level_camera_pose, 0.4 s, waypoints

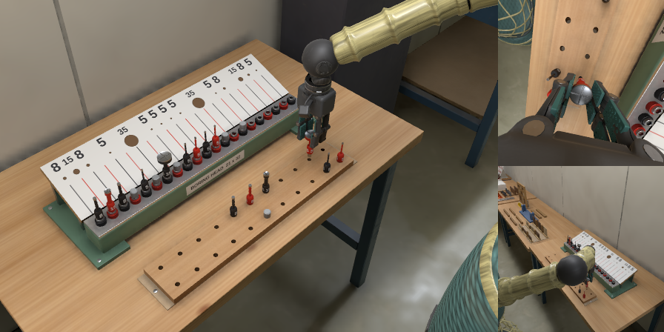R 166 930 1058, -1 100 -1, -70 0 72, 32. Base. Camera 1043, 0 70 71, 100 0 0
R541733514499600499430500572032 B500500500

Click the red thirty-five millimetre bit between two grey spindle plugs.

R529715516499600500430499572000
